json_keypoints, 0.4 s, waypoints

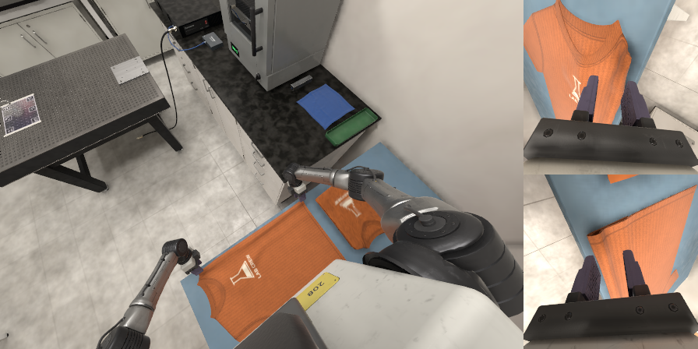R 275 -334 84, -60 1 -80, -80 2 60, 34. L 289 278 84, -60 1 -80, 80 -2 -60, 34. Base. Head -35 69. Camera 206 -32 1008, 30 -21 -93, -58 -82 0
{"right": {"points": [346.9, -335.6, 179.7, 296.4, -334.8, 67.5, 253.5, -333.8, 99.7]}, "left": {"points": [360.2, 276.5, 180.1, 310.0, 277.6, 67.9, 267.1, 278.4, 99.9]}, "base": [0.0, 0.0, 0.000], "head": [-0.613, 1.200]}

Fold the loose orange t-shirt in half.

{"right": {"points": [341.3, -335.1, 193.1, 294.4, -334.5, 79.4, 250.5, -333.4, 110.2]}, "left": {"points": [354.7, 276.3, 193.1, 307.3, 277.1, 79.6, 263.6, 278.0, 110.5]}, "base": [0.0, 0.2, 0.000]}
